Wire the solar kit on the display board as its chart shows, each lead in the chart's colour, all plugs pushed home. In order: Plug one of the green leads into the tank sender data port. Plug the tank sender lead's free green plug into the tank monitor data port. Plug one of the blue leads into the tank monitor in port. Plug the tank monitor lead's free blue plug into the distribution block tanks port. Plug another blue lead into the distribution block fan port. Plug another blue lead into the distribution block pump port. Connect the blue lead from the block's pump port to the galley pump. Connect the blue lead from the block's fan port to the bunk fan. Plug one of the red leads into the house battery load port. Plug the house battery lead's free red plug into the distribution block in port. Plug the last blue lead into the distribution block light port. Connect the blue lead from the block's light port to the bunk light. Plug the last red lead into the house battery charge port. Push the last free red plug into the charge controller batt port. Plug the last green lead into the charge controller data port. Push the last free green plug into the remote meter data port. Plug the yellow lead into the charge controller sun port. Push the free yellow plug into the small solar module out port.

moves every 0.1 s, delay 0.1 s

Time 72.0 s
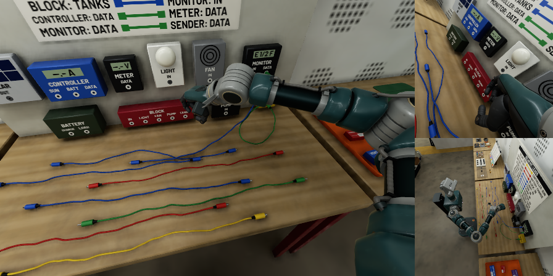C545 R489588366485597519430475567015t517526606i517568607m507544574r490540566l478540559e590549308 E488545

R471511484491513509500
R472512485491513509500
R472513485490513509500
R472513486490513509500
R471514487490513509500
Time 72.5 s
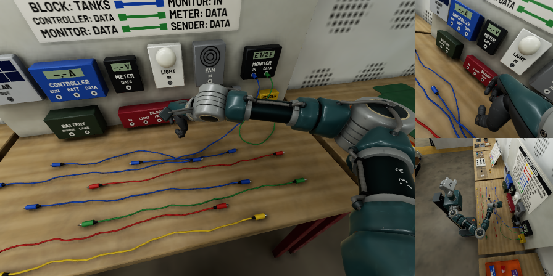C545 R475594358473596508450479584015t517526606i517568607m507544574r490540566l478540559e580556314 E488545

R471515487491513509500
R472516488491513509500e478517507
R473517488490513509500
R473519489490513509500
R474521490491513509500
